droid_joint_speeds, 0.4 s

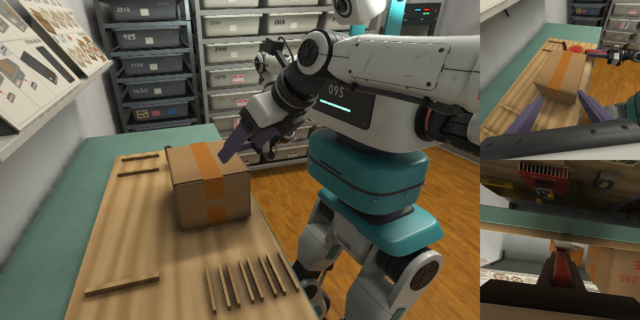R joints 37 96 -129 133 -85 -89 -38, 289 -414 61, 99 -13 -10, 13 99 1, 22. L joints 117 46 -94 129 -77 49 17, 370 -7 248, 23 -63 -74, -94 -34 0, 90. Torso joints 353. Base. Camera 572 482 488, -33 -83 -45, -92 38 -3

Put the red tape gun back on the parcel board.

[-0.03, -0.20, -0.05, -0.13, 0.06, -0.16, -0.02, 0.53, 0.00, 0.00, 0.00, 0.00, 0.00, 0.00, 0.00, 0.29, 0.000, 0.000, 0.000, 0.000]
